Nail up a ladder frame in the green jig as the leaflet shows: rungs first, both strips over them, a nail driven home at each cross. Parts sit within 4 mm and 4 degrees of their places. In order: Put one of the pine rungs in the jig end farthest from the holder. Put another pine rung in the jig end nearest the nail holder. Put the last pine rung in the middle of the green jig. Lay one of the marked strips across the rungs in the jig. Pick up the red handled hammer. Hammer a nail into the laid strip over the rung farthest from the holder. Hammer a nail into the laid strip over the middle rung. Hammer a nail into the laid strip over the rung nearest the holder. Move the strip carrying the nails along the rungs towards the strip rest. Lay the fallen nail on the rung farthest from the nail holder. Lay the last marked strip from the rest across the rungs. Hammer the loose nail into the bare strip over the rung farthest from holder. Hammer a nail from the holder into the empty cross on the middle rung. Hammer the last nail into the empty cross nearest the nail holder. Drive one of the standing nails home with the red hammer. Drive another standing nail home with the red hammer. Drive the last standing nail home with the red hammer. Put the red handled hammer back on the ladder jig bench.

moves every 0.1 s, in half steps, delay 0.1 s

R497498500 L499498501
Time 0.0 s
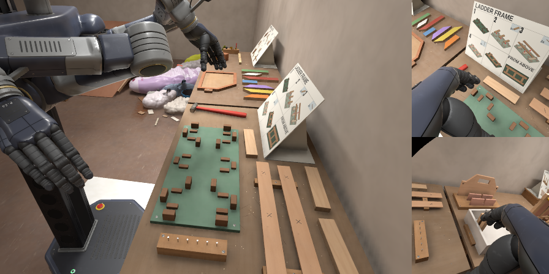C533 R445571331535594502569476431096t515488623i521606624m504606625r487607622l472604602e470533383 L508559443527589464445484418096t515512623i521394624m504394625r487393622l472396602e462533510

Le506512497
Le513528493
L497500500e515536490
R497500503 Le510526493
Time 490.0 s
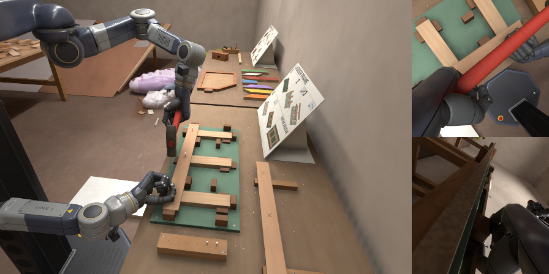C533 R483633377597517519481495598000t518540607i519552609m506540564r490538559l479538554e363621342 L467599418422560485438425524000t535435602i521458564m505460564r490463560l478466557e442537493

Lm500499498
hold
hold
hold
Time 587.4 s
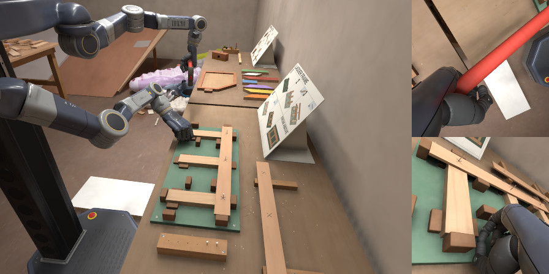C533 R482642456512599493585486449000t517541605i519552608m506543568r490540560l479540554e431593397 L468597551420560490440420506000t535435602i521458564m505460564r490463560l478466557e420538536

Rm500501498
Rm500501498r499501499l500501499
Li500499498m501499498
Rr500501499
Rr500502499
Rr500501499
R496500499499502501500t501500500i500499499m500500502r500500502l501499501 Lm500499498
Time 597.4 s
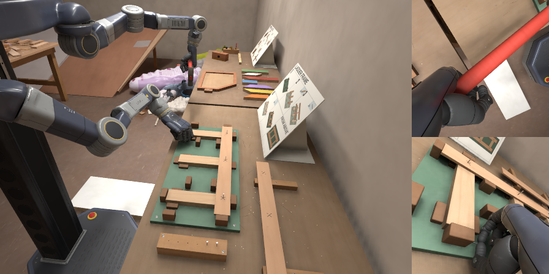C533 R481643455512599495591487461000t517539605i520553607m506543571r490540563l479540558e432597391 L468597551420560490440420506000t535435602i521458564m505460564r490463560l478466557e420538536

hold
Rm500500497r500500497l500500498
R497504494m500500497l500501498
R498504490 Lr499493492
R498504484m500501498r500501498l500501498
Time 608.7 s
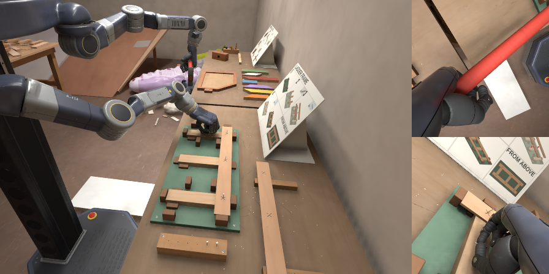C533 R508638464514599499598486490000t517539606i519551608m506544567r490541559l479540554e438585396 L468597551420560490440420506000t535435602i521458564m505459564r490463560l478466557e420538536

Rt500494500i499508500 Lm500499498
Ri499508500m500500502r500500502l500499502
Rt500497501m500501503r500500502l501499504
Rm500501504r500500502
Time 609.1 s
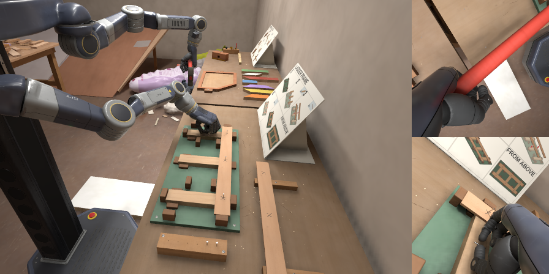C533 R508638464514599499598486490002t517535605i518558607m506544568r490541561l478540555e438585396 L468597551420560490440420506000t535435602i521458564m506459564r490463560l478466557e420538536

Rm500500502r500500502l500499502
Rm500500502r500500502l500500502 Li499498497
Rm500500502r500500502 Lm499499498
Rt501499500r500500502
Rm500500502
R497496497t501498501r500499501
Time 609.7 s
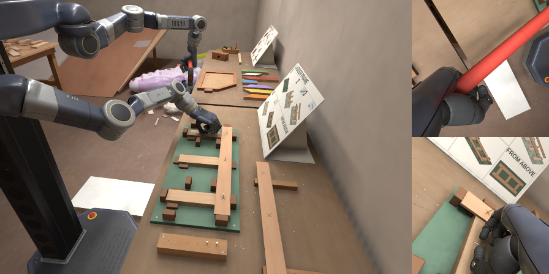C533 R508638464514599499598486490003t517534606i518561608m506544573r490541565l479539559e438585396 L468597551420560490440420506000t535435602i520458564m505460564r490463560l478466557e420538536

R497492497 Li501499497
R497486497t500500501e506488503
R497480497t499501500
R498470496 L497496497m500499498
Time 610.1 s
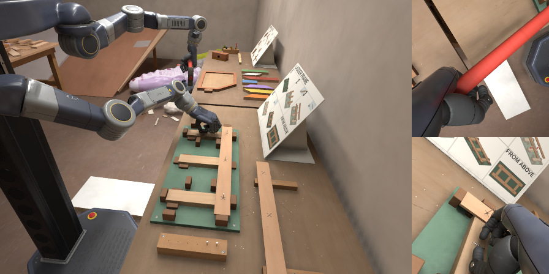C533 R507637464514599499598486490005t518532607i518561608m507544574r490540566l479539560e438584396 L468597551420560490440420506000t535435602i521458564m505460564r490463560l478466557e420538536

R497464497
R499472499 Lm501500498
hold
R497496497
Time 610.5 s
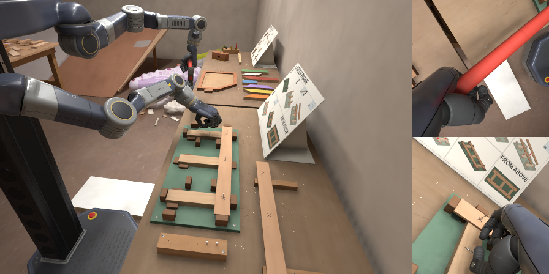C533 R508630464514599499598486490004t517533607i518561608m507544574r490540566l479539560e440583395 L468597551420560490440420506000t535435602i521458564m505460564r490463560l478466557e420538536

Lm500499498
R497496497
R497478492
R497454483
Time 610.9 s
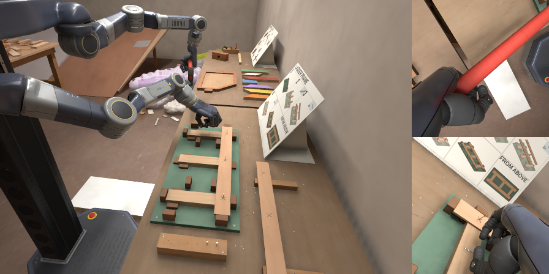C533 R508630464514599499598486490004t517533607i518561608m507544574r490540566l479539560e440583395 L468597551420560490440420506000t535435602i521458564m506460564r490463560l478466557e420538536

R498436473
R501428462
R507438440502500504500
R515458420503500506500e523504436
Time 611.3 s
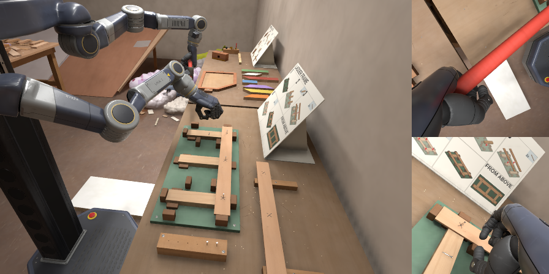C533 R508616457514599499599486490004t517533607i518561608m507544574r490540566l479539560e443582389 L468597551420560490440420506000t535435602i521458564m506460564r490463560l478466557e420538536

R520478406503500506500e517510425
R525490399504500507500 Lm499499498
R526494398504500507500
R525494399503500508500
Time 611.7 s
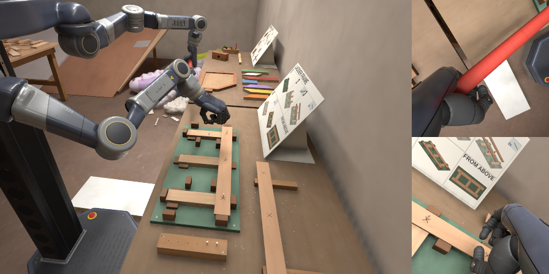C533 R513612436509600502599491490004t517533607i518561608m507544574r490540566l479539560e446585372 L468597551420560490440420506000t535435602i521458564m505460564r490463560l478466557e420538536

R525494399503500508500 Lm500498498
R526494400504500507500e496506438
R529498400503500506500e496502441
R532498400503500506500
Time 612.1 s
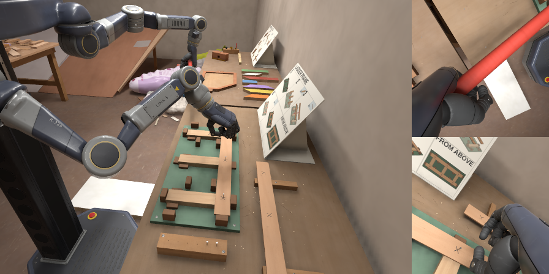C533 R519611415504600505599497490004t517533607i518561608m507544574r490540566l479539560e444588358 L468597551420559490440420506000t535435602i521458564m505460564r490463560l478466557e420538536

R536500404
R542502407501500501500
R546504408501500501500
R550506410
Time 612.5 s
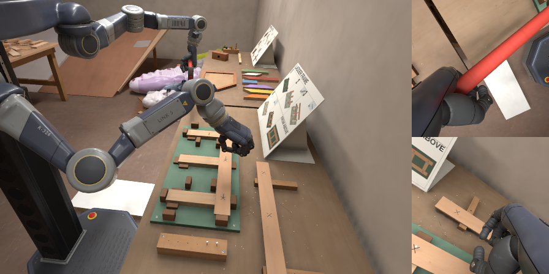C533 R527611394501600507599500490004t517533607i518561608m507544574r490540566l479539560e442589347 L468597551420560490440420506000t535435602i521458564m505460564r490463560l478466557e420538536

R552508411
R550510413e508476480 Lm501499498
R549508417e511472483
R546506420
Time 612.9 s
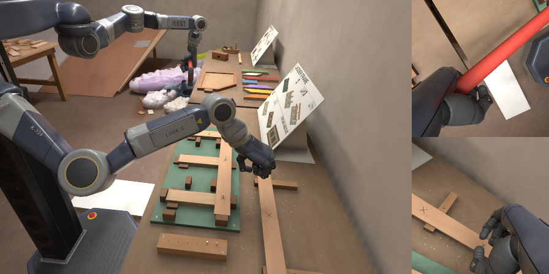C533 R539614374500600507599501490004t517533607i518561608m507544574r490540566l479539560e443585342 L468597551420560490440420506000t535435602i521458564m506460564r490463560l478466557e420538536

R535506437 Lm500499498
R523504456
R512500476
hold
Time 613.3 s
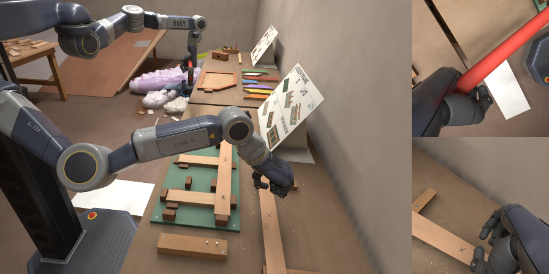C533 R546615362500600507599500490004t517533607i518561608m507544574r490540566l479539560e445580340 L468597551420560490440420506000t535435602i521458564m506460564r490463560l478466557e420538536

hold
hold
hold
Rt500499500i500501501 Lm499499498
Rt501494507i499508509m499500508
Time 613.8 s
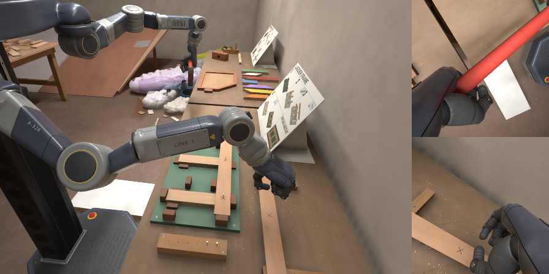C533 R547615362501600507599500490004t517533607i518561608m507544574r490540566l479539560e445580340 L468597551420560490440420506000t535435602i521458564m506460564r490463560l478466557e420538536

Rt500480516i498522517m498506527
Rt500466516i504536514m498531545
Rt498466509i505531506m498553539 Lm500499498
Rt498475500i505517500m500547521
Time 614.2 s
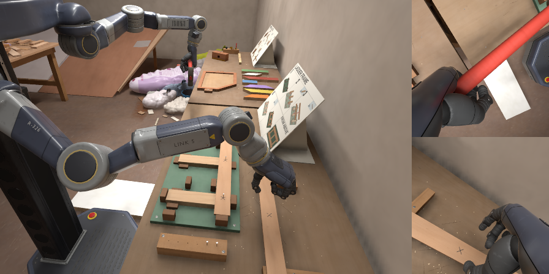C533 R547615362501600507599500490056t517506624i519593626m503562615r490540566l479539560e445580340 L468597551420560490440420506000t535435602i521458564m505460564r490463560l478466557e420538536

Rt498488498i503507499m503529503
Ri502504499m503515500
Rm502508500
R497502497t500507501i501494501m501493500
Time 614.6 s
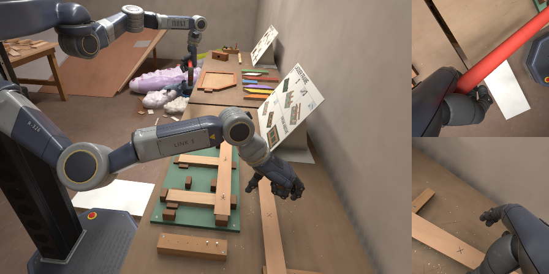C533 R547615362501600507599500490096t515488623i523605624m506604625r490540566l479539560e445580340 L468597551420560490440420506000t535435602i521458564m505460564r490463560l478466557e420538536

R497522497t500511501i500485501m500488500 Lm501499498
R497542497t500514501i500486501m500488500
R497546500500502500500t500512500i500489500m500488500
R497536500t500511500i500496500m500489500
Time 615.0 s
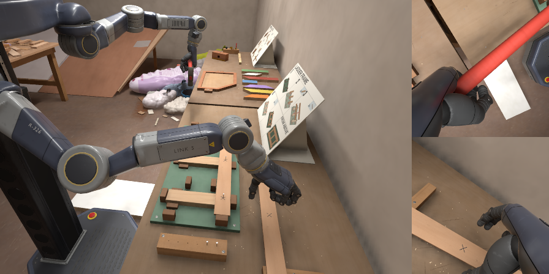C533 R547621361501600507599500490075t515501625i523590626m506592625r490540566l479539560e445582341 L468597551420560490440420506000t535435602i521458564m506460564r490463560l478466557e420538536

R496520499t500504500i500498500m500497500
R497504497t500503500i500498500m500498500
Rt500503500i500496500m500498500 Li500498498
Lm499499498
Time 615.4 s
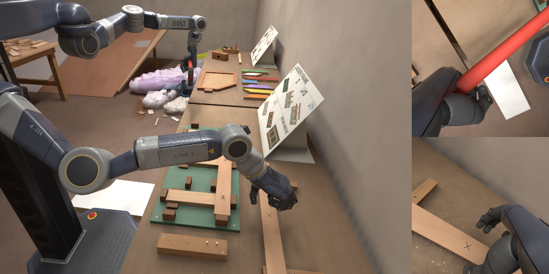C533 R547625362501600507599500489062t515509624i523586626m506585625r490540566l479539560e444583342 L468597551420560490440420506000t535435602i521458564m506460564r490463560l478466557e420538536

Rt500505500m500497500
Rt500502500m500499500
Rt500499500 Li500499497
Rm500501500
Lm500500498
hold
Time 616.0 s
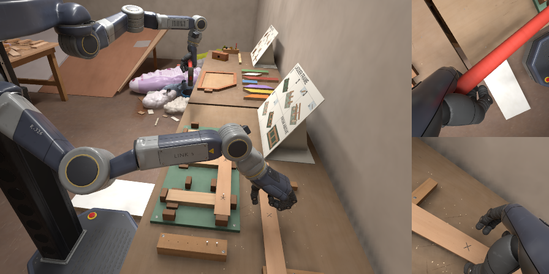C533 R547625362501600507599500489057t515511624i523583626m506583625r490540566l479539560e444583342 L468597551420560490440420506000t535435602i520458564m505460564r490463560l478466557e420538536

hold
R503520497
R508540497500498500500
R507546498 Ll499494489
R506540500 Lm501499498
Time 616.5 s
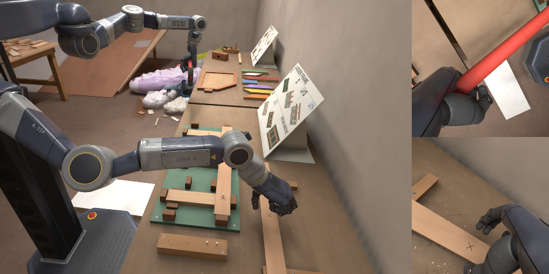C533 R548631361500600507599500490057t515511624i523583626m506583625r490540566l479539560e444583344 L468597551420560490440420506000t535435602i520458564m505460564r490463560l478466557e420538536

R501532499
R499520499
R497510497 Ll500493490
hold
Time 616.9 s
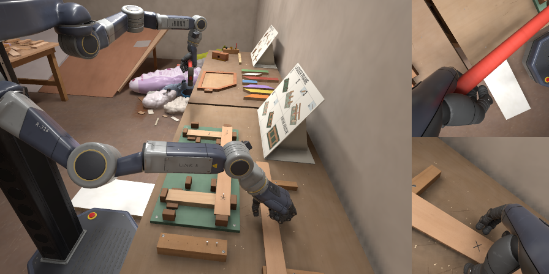C533 R549638362500600507599500490057t515511624i523583626m506583625r490540566l479539560e445584346 L468597551420560490440420506000t535435602i520458564m506460564r490463560l478466557e420538536

Li501499497
R496498499 Lm499498499
Rt500504500i500496500m500496500
Rt500505500m500495500
Rt500505500i500496500m500495500
Rt500504500i500495500m500495500 Li500499497m500499498
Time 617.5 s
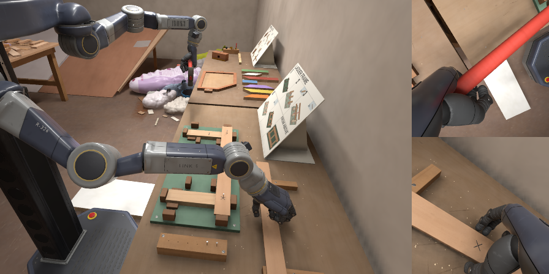C533 R549638362501600507599500490051t515514624i523580626m506580625r490540566l479539560e445584347 L468597551420560490440420506000t535435602i521458564m505459564r490463560l478466557e420538536

Rt500504500i500495500m500495500
Rt500504500i500494500m500495500
Rt500499500i500494500m500499500
Rt500502499i500498499m500499499 Ll500493490
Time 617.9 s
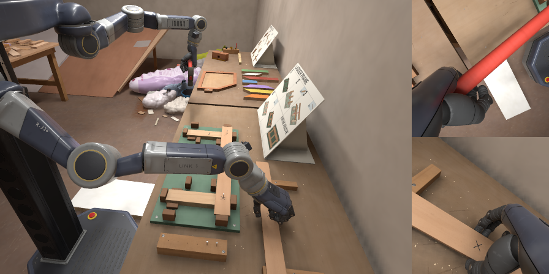C533 R549638362501600507599500490043t515517625i523575626m506575626r490540566l479539560e445584347 L468597551420560490440420506000t535435602i521458564m505460564r490463560l478466557e420538536

Rt500509499i500497499m500496499r500500499l500500499 Li500498497
Rt501516498i500496499m500494499r500500497l500500497
Rt501516497i499494499m500493498l501500497
Ri499492499m500492498r500500497 Lm501499498
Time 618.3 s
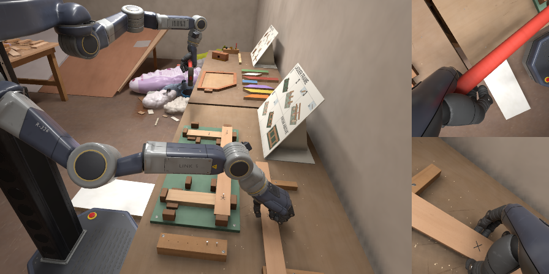C533 R549638362501600507599500490041t515518624i524574625m506574625r490540565l479539558e445584347 L468597551420560490440420506000t535435602i521458564m505460564r490463560l478466557e420538536

Rr500500497l501501498
Rl500500498
Rm499492498r500500497l500500498 Lm500499498
R496494499l500500498
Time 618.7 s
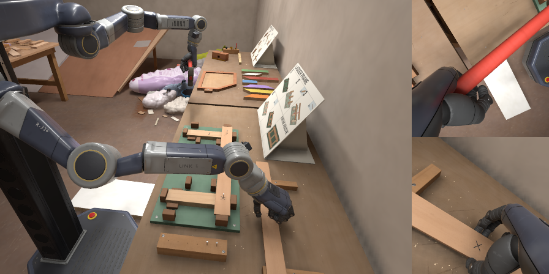C533 R549638362501600507599500490040t515518624i523574626m507574625r491540561l479540555e445584347 L468597551420560490440420506000t535435602i521458564m506460564r490463560l478466557e420538536

R496472499t501515498r500501497l500501498 Li500499498
R497448497
R496434499
R490432502r499501499l500501498e505480483 Lm499499498
